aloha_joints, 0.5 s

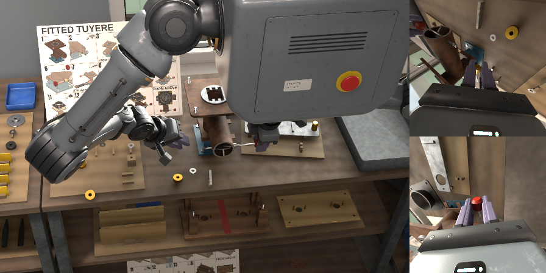R joints 13 26 -71 110 -34 -83 17, 262 -29 920, 29 -1 -96, -96 0 -29, 24. L joints -22 45 -22 108 -32 -12 72, 300 184 912, 35 -60 -72, 19 80 -57, 15. Torso joints 634. Base. Camera -872 362 2075, 71 -15 -69, -17 -99 4
[-0.391, 0.793, -0.379, 1.880, -0.566, -0.216, 1.261, 0.16, 0.225, 0.449, -1.244, 1.915, -0.586, -1.450, 0.291, 0.26, 0.634, 0.000, 0.000, 0.000]

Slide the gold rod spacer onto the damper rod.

[-0.417, 0.882, -0.438, 1.964, -0.499, -0.286, 0.943, 0.00, 0.226, 0.446, -1.246, 1.914, -0.585, -1.445, 0.291, 0.01, 0.634, 0.000, 0.000, 0.000]
